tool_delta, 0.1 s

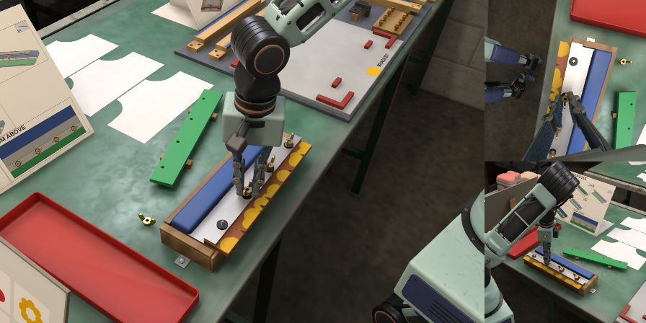R 43 603 553, 0 100 0, -100 1 8, 14. Base. Camera 1520, 4 70 71, 100 -5 0

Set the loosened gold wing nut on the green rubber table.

R500500499500500452486 B500500500
